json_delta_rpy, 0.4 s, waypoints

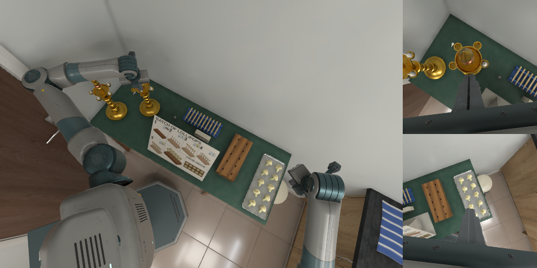R 720 -57 489, 26 5 -96, 20 -98 0, 0. L 245 658 342, 4 25 -97, 99 -15 0, 2. Base. Camera 284 30 1227, 19 29 -94, 93 -35 9

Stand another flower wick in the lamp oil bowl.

{"right": {"position": {"x": 0.5, "y": 0.1, "z": 0.0}}, "left": {"position": {"x": -3.1, "y": 5.3, "z": -7.4}, "rotation": {"roll": 0.2, "pitch": -0.1, "yaw": 0.7}, "grip": 0.00}}
